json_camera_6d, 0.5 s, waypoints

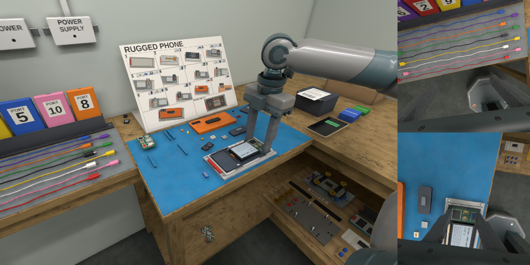R 180 28 587, -1 83 56, 53 48 -70, 59. L -455 -4 283, 0 83 56, 88 -26 39, 128. Base. Head -28 34. Camera 383, 0 -83 -56
{"right": {"position": [0.180, 0.028, 0.587], "rotation": [0.850, -0.288, 0.442, 0.527, 0.476, -0.704], "gripper": 0.059}, "left": {"position": [-0.455, -0.004, 0.283], "rotation": [-0.470, -0.495, 0.731, 0.883, -0.262, 0.390], "gripper": 0.128}, "base": [0.000, 0.000, 0.000], "head": [-0.488, 0.594]}

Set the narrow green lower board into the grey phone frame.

{"right": {"position": [0.180, 0.031, 0.588], "rotation": [0.850, -0.288, 0.442, 0.527, 0.476, -0.704], "gripper": 0.069}, "left": {"position": [-0.455, -0.004, 0.284], "rotation": [-0.470, -0.496, 0.730, 0.883, -0.263, 0.390], "gripper": 0.128}, "base": [0.000, 0.000, 0.000], "head": [-0.488, 0.593]}
